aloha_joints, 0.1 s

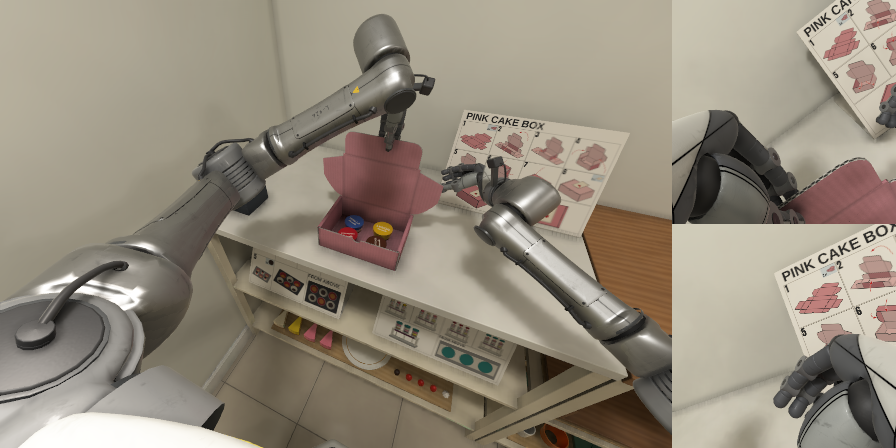R joints 52 30 -48 93 26 -42 106, 786 21 1035, 21 84 -50, 97 -24 0, 51, tips 13 17 134, 25 84 135, 6 85 135, -11 86 131. L joints 67 40 -36 103 46 -101 55, 727 163 1139, 0 0 -100, -100 0 0, 1, tips 17 -41 135, 25 -58 135, 7 -58 135, -11 -60 131. Torso joints 730. Base. Head 25 43. Camera 133 35 1434, 66 30 -69, 42 -91 0
[1.161, 0.696, -0.637, 1.792, 0.810, -1.768, 0.958, 0.01, 0.017, -0.041, 0.135, 0.025, -0.058, 0.135, 0.007, -0.058, 0.135, -0.011, -0.060, 0.131, 0.899, 0.529, -0.837, 1.624, 0.455, -0.740, 1.851, 0.49, 0.013, 0.017, 0.134, 0.025, 0.084, 0.135, 0.006, 0.085, 0.135, -0.011, 0.086, 0.131, 0.730, 0.000, 0.000, 0.000, 0.428, 0.754]

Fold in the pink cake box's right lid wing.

[1.162, 0.696, -0.637, 1.789, 0.810, -1.767, 0.957, 0.00, 0.017, -0.047, 0.133, 0.025, -0.055, 0.135, 0.007, -0.057, 0.134, -0.011, -0.054, 0.131, 0.898, 0.530, -0.837, 1.623, 0.456, -0.739, 1.850, 0.49, 0.013, 0.017, 0.134, 0.025, 0.084, 0.135, 0.006, 0.085, 0.135, -0.011, 0.086, 0.131, 0.730, 0.000, 0.000, 0.000, 0.426, 0.755]
